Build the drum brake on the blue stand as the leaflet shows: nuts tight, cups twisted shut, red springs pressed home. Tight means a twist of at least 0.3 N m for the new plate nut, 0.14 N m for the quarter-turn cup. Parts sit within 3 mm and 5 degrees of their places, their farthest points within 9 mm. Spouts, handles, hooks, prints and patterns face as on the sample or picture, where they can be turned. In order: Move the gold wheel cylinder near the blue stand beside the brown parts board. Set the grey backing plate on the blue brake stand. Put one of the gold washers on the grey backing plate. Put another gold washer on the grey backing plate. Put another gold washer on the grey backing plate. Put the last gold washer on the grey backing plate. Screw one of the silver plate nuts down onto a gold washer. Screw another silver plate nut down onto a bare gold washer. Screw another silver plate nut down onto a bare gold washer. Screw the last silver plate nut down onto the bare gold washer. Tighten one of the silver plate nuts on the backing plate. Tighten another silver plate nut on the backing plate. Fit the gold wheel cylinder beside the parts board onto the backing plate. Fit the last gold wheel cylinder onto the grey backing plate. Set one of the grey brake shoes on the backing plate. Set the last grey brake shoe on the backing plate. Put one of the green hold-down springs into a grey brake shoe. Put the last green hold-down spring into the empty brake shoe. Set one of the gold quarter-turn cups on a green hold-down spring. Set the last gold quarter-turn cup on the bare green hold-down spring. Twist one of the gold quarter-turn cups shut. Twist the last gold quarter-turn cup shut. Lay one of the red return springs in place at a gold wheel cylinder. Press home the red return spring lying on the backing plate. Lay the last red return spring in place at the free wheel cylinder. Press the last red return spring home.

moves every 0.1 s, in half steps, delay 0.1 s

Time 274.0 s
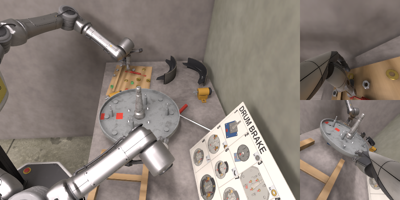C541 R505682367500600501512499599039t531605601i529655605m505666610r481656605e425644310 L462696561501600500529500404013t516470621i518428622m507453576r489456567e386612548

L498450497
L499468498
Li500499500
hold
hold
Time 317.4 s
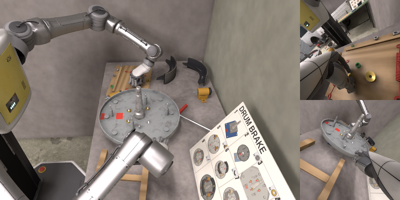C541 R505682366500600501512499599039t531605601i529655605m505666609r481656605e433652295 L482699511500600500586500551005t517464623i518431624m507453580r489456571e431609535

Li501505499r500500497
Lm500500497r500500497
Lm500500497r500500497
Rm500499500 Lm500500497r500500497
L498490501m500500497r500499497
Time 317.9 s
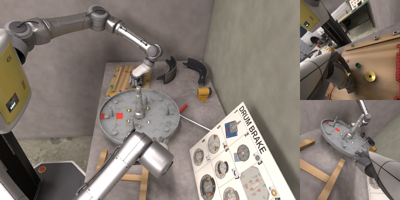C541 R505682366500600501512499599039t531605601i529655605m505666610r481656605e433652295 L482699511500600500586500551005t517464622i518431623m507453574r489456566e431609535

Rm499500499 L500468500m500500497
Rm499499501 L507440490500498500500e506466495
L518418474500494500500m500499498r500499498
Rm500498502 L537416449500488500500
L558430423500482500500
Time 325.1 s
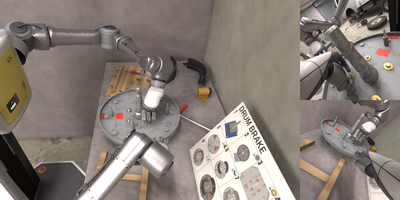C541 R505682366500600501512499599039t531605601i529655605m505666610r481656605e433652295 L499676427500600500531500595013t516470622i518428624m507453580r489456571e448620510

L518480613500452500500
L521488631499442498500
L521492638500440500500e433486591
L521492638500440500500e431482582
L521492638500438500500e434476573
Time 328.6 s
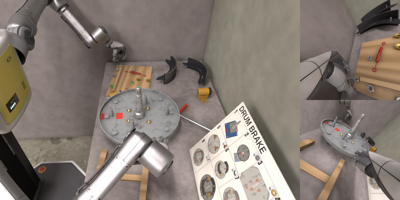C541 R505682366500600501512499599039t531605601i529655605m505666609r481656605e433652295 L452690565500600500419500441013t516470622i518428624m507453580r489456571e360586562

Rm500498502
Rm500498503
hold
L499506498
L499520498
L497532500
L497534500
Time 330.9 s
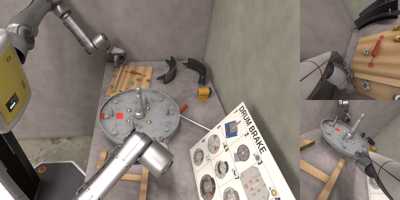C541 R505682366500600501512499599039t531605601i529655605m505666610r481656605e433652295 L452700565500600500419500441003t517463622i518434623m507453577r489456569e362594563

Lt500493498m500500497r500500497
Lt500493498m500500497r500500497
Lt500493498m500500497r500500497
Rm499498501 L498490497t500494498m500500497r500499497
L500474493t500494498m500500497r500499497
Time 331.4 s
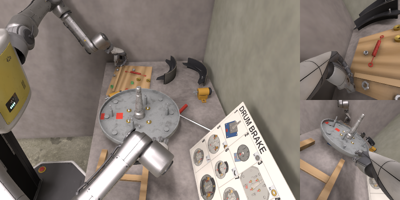C541 R505682366500600501512499599039t531605601i529655605m505666610r481656605e433652295 L452699565500600500419500441003t517463622i518434623m507453573r489456564e362594563

Rm500498502 L508458474t500493498m500500497r500499497
Rm500500501 L519450444500498500500t500493498m500499497r500499498
L532452415500496500500t500493498
Rm500499502 L541458393500496500500t500494498m500499498r500498499
L544462384500496500500t500494498
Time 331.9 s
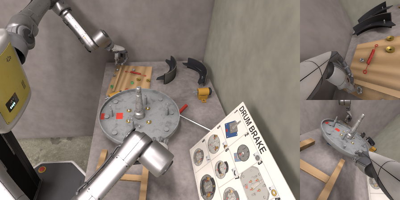C541 R505682366500600501512499599039t531605601i529655605m504666610r481656605e433652295 L458689550500600500421500439004t517463622i518434623m507452568r489454561e365594563

L545462381500496500500t500493498
Re504500502 L543462382t500493498e572566494
Rm500499501 L541462379500496500500t500494498e588568488
L538466379t499494498
L534470377501496502500t499493498
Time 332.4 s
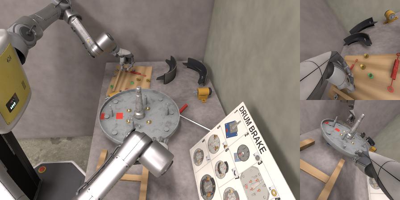C541 R505682366500600501512499599039t531605601i529655605m505666610r481656605e433652295 L469680519500600500423500437004t517463622i518434623m507452567r489453560e383610561

L527472374500496500500t499493498
L520474371500496500500t499493498e616564445
L516478372500496500500t499493498e616554435
L512482370501496502500t499493498e618550424
L506486369501496502500t499493498e620518417
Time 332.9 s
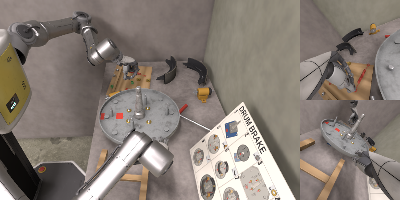C541 R505682366500600501512499599039t531605601i529655605m505666610r481656605e433652295 L475674490500600500425500434004t517463622i518434623m507452567r489453560e412626547

L502488367500496500500t499493498e623472413
L498488368500496500500t499493498e619442409
L496488369498496501500t499493497e612430396
L497490376498496501500t499493497e600422390
Rm500498501 L497492391498496501500t499494498i501507497e581422394
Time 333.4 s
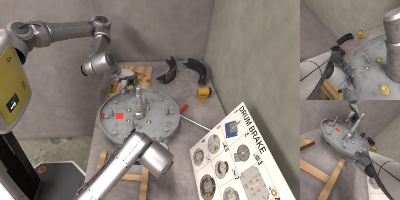C541 R505682366500600501512499599039t531605601i529655605m505666610r481656605e433652295 L476671453500600500428501431004t517463622i518434623m507452567r489453560e442613522

L498502420t499494498e557434412
L497514455498498501500t499494498e533458444
Rm500497503 L495518484t499493498e514478475
Rm500497503 Lt499493498e504492495
L498500501t499493498
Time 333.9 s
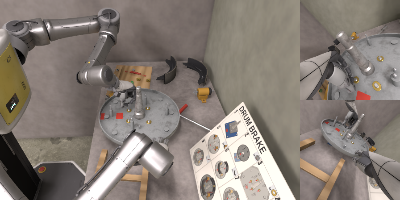C541 R505682366500600501512499599039t531605601i529655605m505665610r481656605e433652295 L475674441500600500429500430004t517463622i518434623m507452567r489453560e450603509

L498500501t499493498
Lt499493498
Rm501499502 Lt499493498
Lt499493498
Lt499493497
Lt499493497
Rm500499502 Lt499493498
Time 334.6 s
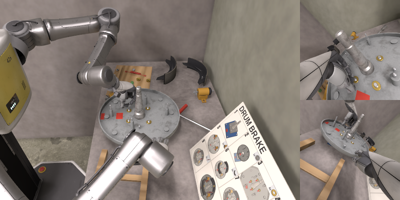C541 R505682366500600501512499599039t531605601i529655605m505665611r481656605e433652295 L475674441500600500429500430004t517463622i518434623m507452567r489453560e450603509

Lt499494498
Rm500500501 L498500504t499494498
Lt499493498
Rm500499502 Lt499493498
Rm500496504 Lt498493498
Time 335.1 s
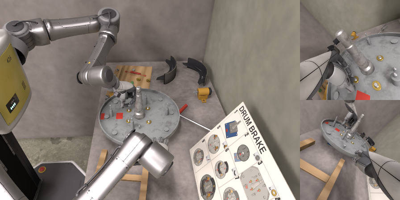C541 R505682366500600501512499599039t531605601i529655605m505666610r481656605e433652295 L475674441500600500429500430004t517463622i518434623m507452567r489453560e450603509

Lt498493498
Rm500498502 L498498501500502500500t498493498
Rm500501499 L497502502500512500500t498493498
L497508502500526500500t498493498
Rm500501499 L497512502500536500500t498493497
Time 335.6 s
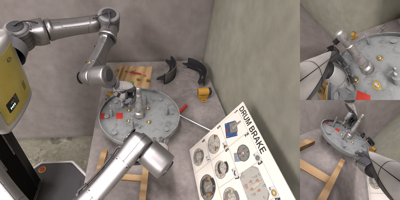C541 R505682366500600501512499599039t531605601i529655605m505666610r481656605e433652295 L475675442500600500425500434004t517463622i518434623m507452567r489453560e449603511

Rm500501498 L496514501500538500500t498493497
Rm500501498 L496514501499530498500t498493498e491500521
Rm500500499 L497514502499520498500t498494498
Rm500499502 L498514501t498494498
L498514501t499495498i501506498
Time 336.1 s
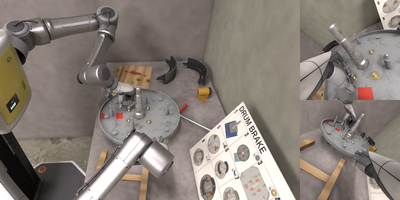C541 R505682366500600501512499599040t531605601i529655605m505667608r481656605e433652295 L475679442500600500411500455004t517463622i518434623m507452567r489453560e446604515

L497510500t499498499i500502499
Rm500498502 L497502500500494500500t500499500i500499500
Rm500496503 L505500494500466500500t500500501
Rm500497502 L515498489500438500500t500501500i500499500
Rm500500499 L523496491500450500500e524512451
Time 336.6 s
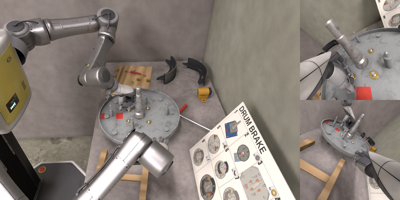C541 R505682366500600501512499599039t531605601i529655605m505665611r481656605e433652295 L476680441500600500418500442007t517466623i518433623m507452567r489453560e449608510

Rm500499500 L523496501500478500500i500500501
Rm500499502 L498498524i500501500
Rm500499502 L468498538t500498500
L451500528
L458500503t501493499
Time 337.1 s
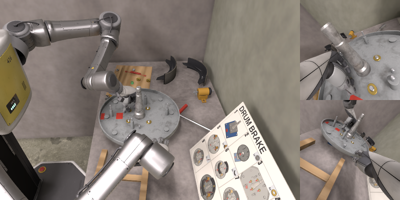C541 R505683365500600501512499599039t531605601i529655605m505666609r481656605e433652294 L476680443500600500429500430011t516470623i518434623m507452567r489453560e449608511

Rm500499501 L493500470m500500501
L528500457t500501500i500499500m500501506r500502505
L541500478e511492477
Rm499500500 L531498509i501504499
L500496537m500500504r500501503
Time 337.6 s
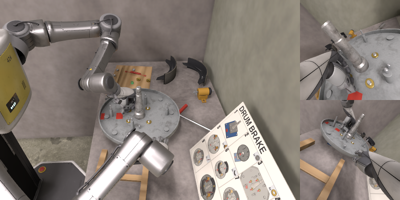C541 R505682366500600501512499599040t531605601i529655605m505666609r481656605e433652295 L479680439500600500429500430006t517465622i518433623m507453573r489455565e451608507

L469498545m500500505r500501504
L454500526r500501504
Rm500499502 L464500494t501494499
L497500465
Rm501500501 L527500458t500499500i499499500m499500502r500500501
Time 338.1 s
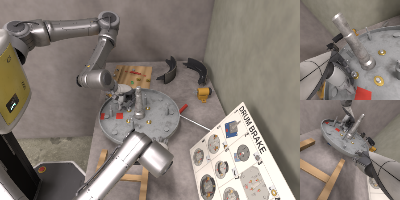C541 R505682366500600501512499599039t531605601i529655605m504666610r481656605e433652295 L473680441500600500429500430008t517466622i518430624m507453578r489456570e450609509

L539498479
Rm500498501 L530498510t500501500i501504499m500500501e497488507
Rm500497503 L501498539
Rm500498501 L470498544i500501500m500500501r500500501
L456502525
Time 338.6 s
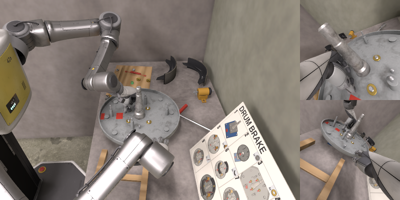C541 R505682365500600501512499599039t531605601i529655605m505666610r481656605e433652295 L476680443500600500429500430012t516471623i518433624m507453579r489456571e449608510

L465500493t501493499
Rm500499501 L495500466
Rm500498502 L524500458t500499500
L538498480
L531500512t500501500i501505499e497488507
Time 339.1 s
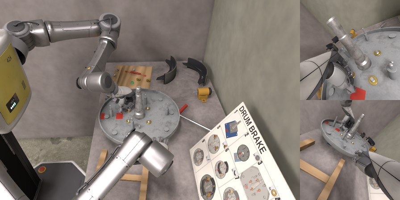C541 R505682366500600501512499599039t531605601i529655605m505665610r481656605e433652295 L476681438500600500429500430007t517465622i518430625m507453580r489456571e451609506

L501498539i500502499
Rm499498503 L470498544
L456498522
L465498493t501494498
Rm500500501 L497500465t501497499
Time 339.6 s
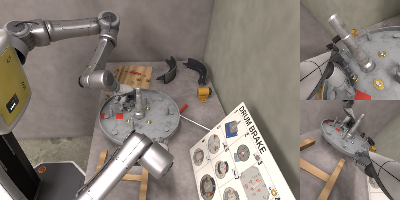C541 R504682366500600501512499599039t531605601i529655605m504665611r481656605e433652295 L473680443500600499429500430008t517467623i518433623m507453580r489456571e449608510

Rm500501500 L525500460t500499500
L538500480
Rm500497503 L530500510
Rm500496504 L501498539
Rm500497503 L470498544e483492535
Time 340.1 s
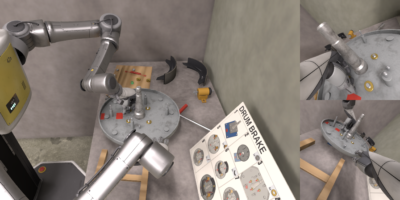C541 R505682366500600501512499599039t531605601i529655605m505666610r481656605e433652295 L479681440500600500429500430007t517466622i518432623m507453580r489456571e450608508

Rm500501499 L456500525
Rm500500499 L464500494
Rm500501499 L495500466t501497499
L527500458
Rm500499500 L540498481t500501500
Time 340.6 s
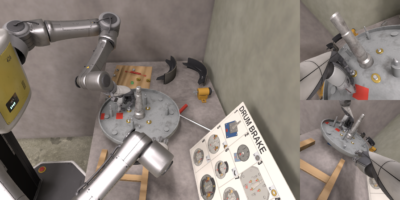C541 R505682366500600501512499599040t531605601i529655605m505667609r481656605e433652295 L474681440500600500429500430009t517466622i517428625m507453580r489456571e451609506

Rm500500499 L531498512t500501500i501505499
Rm500499501 L498496538i500502500
Rm500499502 L467498544i500501500
Rm500499502 L456502525t501497500i500499500e492500516
L465500493t501494499
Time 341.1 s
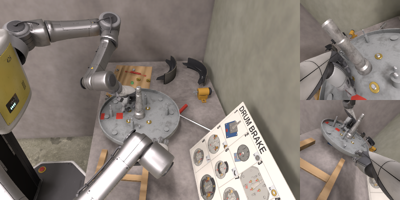C541 R505682366500600501512499599040t531605601i529655605m504666609r481656605e433652295 L474681444500600499429500430009t517468623i518433624m507453580r489456571e449608511

Rm500499501 L497500465
L527500458t500499500
L539500482i500503499
L531498512i501505499
L501496539i500502500
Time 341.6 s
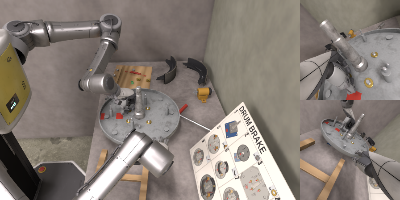C541 R505682366500600501512499599040t531605601i529655605m505666609r481656605e433652295 L479681439500600500429500430007t517466622i518432624m507453580r489456571e451609507

L470498544
Rm500498502 L454502526
L460500499e503504493
L477500485t501497499e509502481
Le506498488
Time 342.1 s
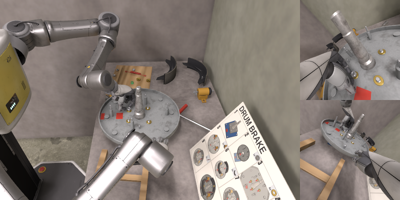C541 R505682366500600501512499599039t531605601i529655605m505665611r481656605e433652295 L472681442500600500429500430007t517466622i518432624m507453580r489456571e449609510

hold
hold
hold
Li500502499
L500500497
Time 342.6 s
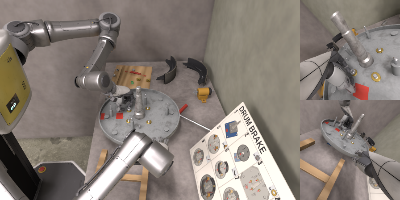C541 R505682366500600501512499599039t531605601i529655605m505665610r481656605e433652295 L472681442500600500429500430007t517465622i518432624m507453580r489456571e450609509

L516500481
L534498468t500501500
L540498481i501504498
Rm500500501 L531498509i501506498
L503498538i500502499
